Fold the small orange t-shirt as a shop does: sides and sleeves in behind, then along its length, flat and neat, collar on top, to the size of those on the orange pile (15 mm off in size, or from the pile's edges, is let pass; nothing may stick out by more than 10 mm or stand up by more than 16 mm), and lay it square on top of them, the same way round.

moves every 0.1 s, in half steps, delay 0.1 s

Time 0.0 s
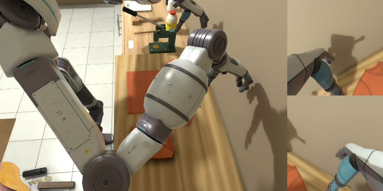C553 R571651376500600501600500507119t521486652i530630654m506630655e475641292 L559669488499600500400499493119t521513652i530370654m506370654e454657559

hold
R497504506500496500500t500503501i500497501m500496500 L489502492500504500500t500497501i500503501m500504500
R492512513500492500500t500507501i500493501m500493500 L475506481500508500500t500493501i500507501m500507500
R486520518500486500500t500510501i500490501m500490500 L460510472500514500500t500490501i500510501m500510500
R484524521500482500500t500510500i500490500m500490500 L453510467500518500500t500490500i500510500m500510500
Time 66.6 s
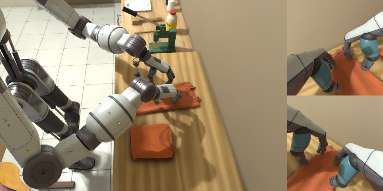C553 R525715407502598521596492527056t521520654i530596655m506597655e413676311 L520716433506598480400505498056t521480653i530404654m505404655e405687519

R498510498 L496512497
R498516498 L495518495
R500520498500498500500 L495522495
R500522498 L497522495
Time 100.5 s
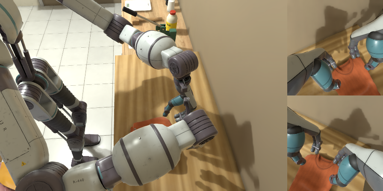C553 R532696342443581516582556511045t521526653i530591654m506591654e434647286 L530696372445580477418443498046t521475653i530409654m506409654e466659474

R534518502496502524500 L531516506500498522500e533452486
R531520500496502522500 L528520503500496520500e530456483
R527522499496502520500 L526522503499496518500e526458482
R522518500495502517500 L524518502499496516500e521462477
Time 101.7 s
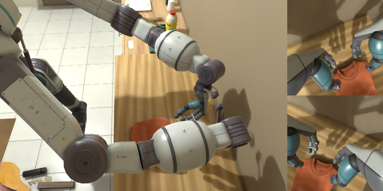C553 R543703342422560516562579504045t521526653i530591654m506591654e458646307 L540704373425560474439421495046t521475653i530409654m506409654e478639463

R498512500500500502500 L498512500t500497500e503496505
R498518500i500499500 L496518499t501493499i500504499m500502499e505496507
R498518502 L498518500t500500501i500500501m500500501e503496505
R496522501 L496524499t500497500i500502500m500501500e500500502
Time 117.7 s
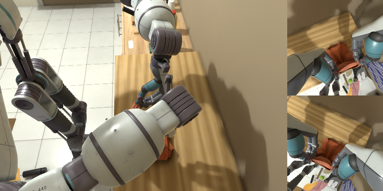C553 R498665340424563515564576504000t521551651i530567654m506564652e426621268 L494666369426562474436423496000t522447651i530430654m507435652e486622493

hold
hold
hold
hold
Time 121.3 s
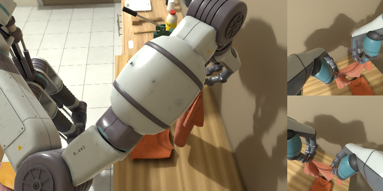C553 R542615359469593519595530507000t521552651i533566654m505563652e455612283 L538616388474594477404471493000t522447651i530430654m507435652e490583506

R527500554501500492500 L525498553501500494500m500506497
R525500551501500492500 L523500553501500492500
R521504553501500494500 L522504555501500494500
R520502555501500494500t504524490i496481492 L522502555499500494500
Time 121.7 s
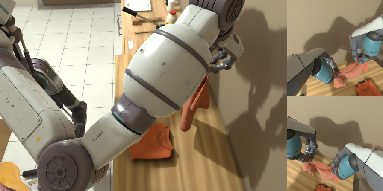C553 R548615371474595519597525507000t521552651i533566654m505563652e462614290 L544616400479595478403476493000t522447651i530430654m506435652e487583516

R522502555501500494500 L522502555499500494500
R522504557501500494500 L520504555501500496500e484500542
R520504555499500494500t505525489i499480491m501493497 L521504553501500496500e482498539
R519504552499500494500i499479491 L521502553501500496500
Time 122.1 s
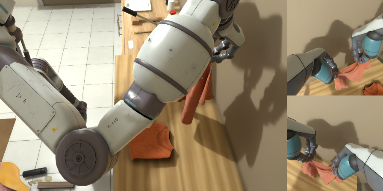C553 R553616383478596520598521507000t520552651i530567655m505563652e469615298 L549617412482596478402480493000t522447651i530430654m506435652e484584525

R519502552501500494500 L519502552501500494500
R519506552501500496500 L517504552
R517506550501500496500 L517506552501500496500
R517504550501500494500e521498528 L519504550499500496500
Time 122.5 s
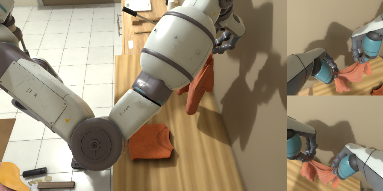C553 R557617394481596520598518507000t520552651i531566655m506563653e474616306 L553618424485597478402484493000t522447651i530430654m506435652e480586533

R517504548501502494500 L517506550499500496500
R518504546501502494500 L516506548501500496500e482500531
R516506546501500494500 L516504546501500494500
R514506545 L516504544
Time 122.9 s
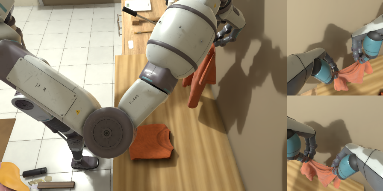C553 R562618405485597520599514506000t520552651i531566655m506563653e479616312 L557619435488597478401486493000t522447651i530430654m506435652e476587541

R514508543501500496500 L514510543501500496500
R517508542 L514508543
R515508541499500496500 L515508541501498496500
R513508541499500494500 L513508539501498496500
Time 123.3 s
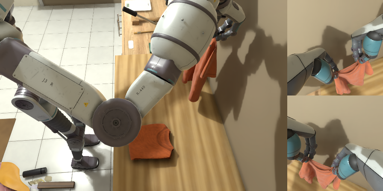C553 R565619413487597520599512507000t520552651i531566655m506563653e483617320 L560620443491597478401489493000t522446651i530430654m506435652e472588546

R511508537 L511508539501500496500
R510510534501500496500 L512508535e484502521
R510508534 L512508533499500496500e484500519
R510508532501500496500 L510508532
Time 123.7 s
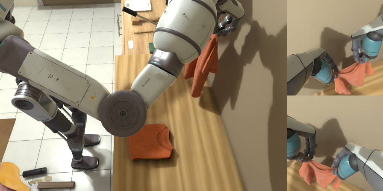C553 R568621423490598520599509507000t520552651i531566655m506563653e485618326 L564622453494598479401492493000t522446651i530430654m506435652e469589551

R511508530 L508510532500500498500
R509510530 L509508530500500498500
R509508528500500498500 L509506528
R508504524501500496500 L508504524500500498500
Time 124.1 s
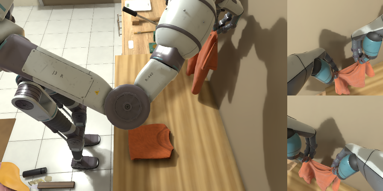C553 R570623430491598520600507507000t520552651i531566655m506563653e487619331 L566624460496598479400494493000t522446651i530430654m506435652e465591554

R504504513 L504504513
L501502504500500498500
hold
hold
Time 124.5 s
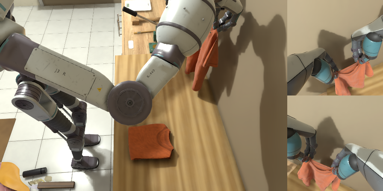C553 R571624433493598520600506507000t520552651i531566655m506563653e488619334 L567625463497598479400495493000t522446651i530430654m506435652e464591556

hold
L500500500
hold
hold
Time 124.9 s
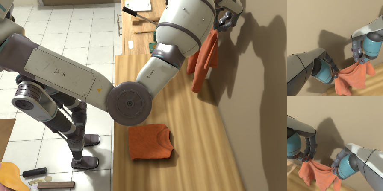C553 R571624433493598520600506507000t520552651i531566655m506563653e488619333 L567625463497598479400495493000t522446651i530430654m506435652e464591556

hold
hold
hold
hold
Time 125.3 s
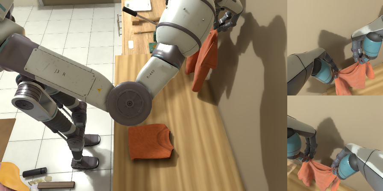C553 R571624433493598520600506507000t520552651i531566655m506563653e488619334 L567625463497598479400495493000t522446651i530430654m506435652e464591556

hold
hold
hold
hold
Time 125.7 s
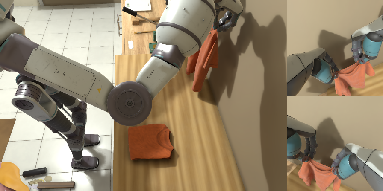C553 R571624433493598520600506507000t520552651i531566655m506563653e488619334 L567625463497598479400495493000t522446651i530430654m506435652e464591556

hold
hold
hold
hold
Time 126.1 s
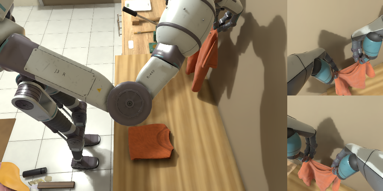C553 R571624433493598520600506507000t520552651i531566655m506563653e488619333 L567625463497598479400495493000t522446651i530430654m506435652e464591556

hold
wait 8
R500508500500500498500 L504510501
R500518500501500496500 L506522499500500498500
R502528500501500494500 L507528497501500496500
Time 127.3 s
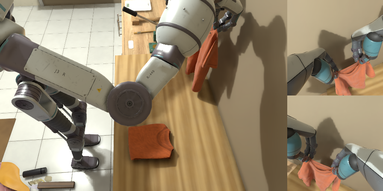C553 R571624433494598521600505507000t520552651i531566655m506563653e488619333 L567625463497598479400495493000t522446651i530430654m506435652e464592556

R502528500501500494500 L505526497501500496500
R502528500501500496500e492512488 L502526498501500494500
R500528500499500496500 L500530500
R496530499499500496500 L496532499499500496500e493510507
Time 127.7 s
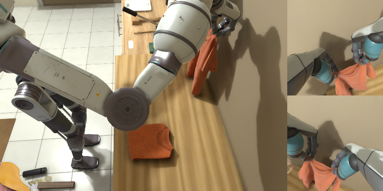C553 R572630433497598521600501507000t520552651i531566655m506563653e486623331 L569631462500598480400498493000t522446651i530430654m506435652e464595556

R492530500501500496500 L492530499499500496500
R486532499501500496500 L486528499501500496500
R478532498501500496500 L478532498501500496500
R472532497 L472532497
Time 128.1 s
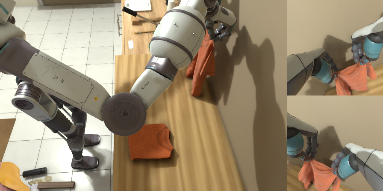C553 R570637433500598521600498507000t520552651i531566655m506563653e483627329 L567638462503598480400501493000t522446651i530430654m506435652e462598558

R468530498500500498500 L468532498498500498500
R468532498500500498500 L470530498
R470534498500500498500 L470534498500500498500
R470534498500500498500 L470532496
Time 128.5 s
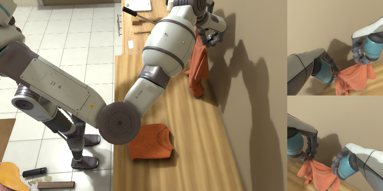C553 R564644432502598521600496507000t520552651i531566655m506563653e479632325 L561645462505598479400503493000t522446651i530430654m506435652e458602561

R468532498500500498500 L468532496500500498500
R468532498500500498500 L466532498500500498500e481510515
R466532498500500498500 L466532498500500498500
R464532497e480514478 L464532497500500498500
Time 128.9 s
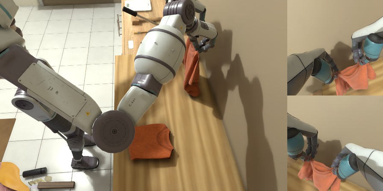C553 R557651432504598521600494506000t520552651i531566655m506563653e475637322 L554652461507598480400505493000t522446651i530430654m506435652e454605564

R462534497500500498500 L462536497500500498500
R462532497 L462534497
R460534497 L460532497
R460532497500498498500 L460532497500500498500
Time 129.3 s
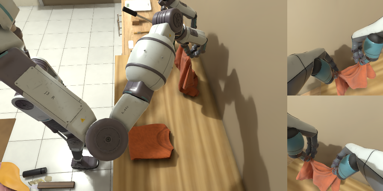C553 R550657431506597522600493506000t520552651i531566655m506563653e470641317 L547658461508598480401507493000t522446651i530430654m506435652e450609567

R458534498 L460534497
R458532496500500498500 L458534496e479512512
R458532498 L458532498500500498500e479510512
R458532498 L458532498e479514512
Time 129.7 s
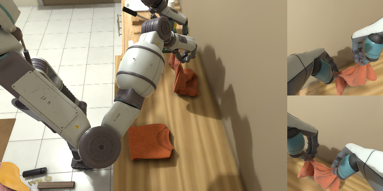C553 R540666431507597522599491507000t520552652i531566655m506563653e464646314 L537667460509598480401508493000t522446651i530430654m506435652e446613569

R456536498498500498500 L456536496e480520510
R456534496 L458534496498500498500e480518510
R458532496500500498500 L458532496
R456536496 L456536496
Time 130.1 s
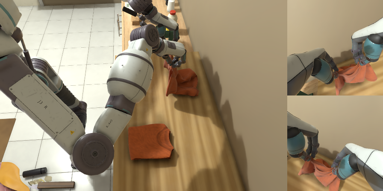C553 R531673430509597521599489507000t520552652i531566655m506563653e458650310 L528673459511597480401510493000t522446651i530429654m506435652e441616571

R458532498500500498500e474512485 L456532496500500498500
R458534498 L456534496
R458536496 L458534496500502498500
R458538496500500498500 L460538497500502498500
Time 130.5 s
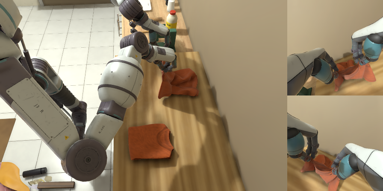C553 R522680430510597522599488507000t520552652i531566655m506563653e452654307 L518681459513597480401511492000t522446651i530429654m506435652e436621573

R460534497 L462536499500500498500
R460534497500500498500 L460534497500500498500
R460534499 L460534497500500498500e483516503
R462536499500500498500 L460536497500500498500e485516503
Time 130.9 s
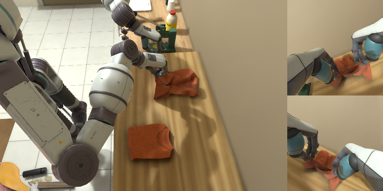C553 R513688429512597522599486507000t520552652i531566655m506563653e445658305 L509689458514597480401513493000t522446651i530429654m506435652e432626574

R462536497e476510489 L462536497e484520501
R462536497498500498500 L464536497500500498500e480522500
R464532497 L464532497e480520500
R462534497500500498500 L462534497500500498500e482520501
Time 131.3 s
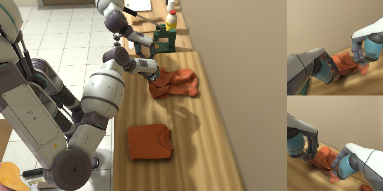C553 R505696428514597522599485507000t520552652i531566655m506563653e440661303 L501696457516597480401515493000t522446651i530429654m506435652e428630575

R464532497 L464534497e482520501
R464530497500500498500 L466532498500500498500e482518501
R466530498 L466530498500500498500e482518501
R466532498500500498500 L464530497500500498500e482518501
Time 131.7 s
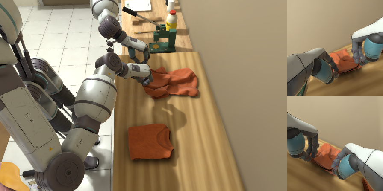C553 R497703428515596522598483507000t520552651i531565655m506563653e433664301 L493703457517597480402516493000t522446651i530429654m506435652e424634575

R466528498 L466528498
R466526498500500498500 L468526498500500498500
R468526498 L466526498
R468524498500500498500 L466524498498500498500
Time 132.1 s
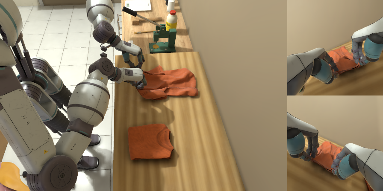C553 R490709427516596522598482506000t520552651i531565655m506563653e427666300 L486710457518596481402518493000t522446651i530429654m506435652e420638575

R468522498 L468524496
R470520498500500498500 L470522496501500496500
R470520498 L472518497e490512498
R472518497499500496500 L472518499500500498500e490508498
